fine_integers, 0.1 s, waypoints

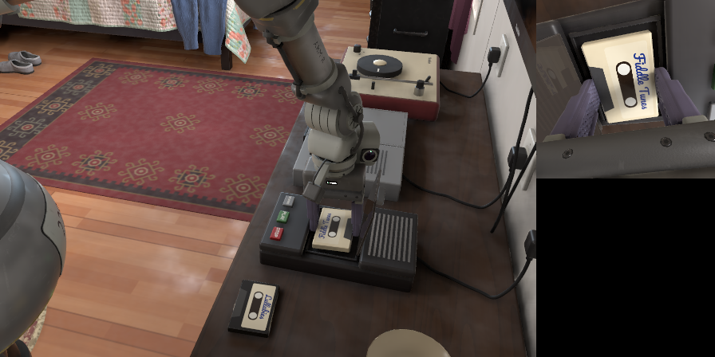R 585 -93 61, 6 -6 -100, -70 71 -9, 63. Camera 169 -595 645, 39 70 -60, 87 -50 -1
58480,-9254,6085,-11743,28746,-1216,6319

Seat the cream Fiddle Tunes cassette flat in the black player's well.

58470,-9228,5934,-11708,28739,-1225,6619
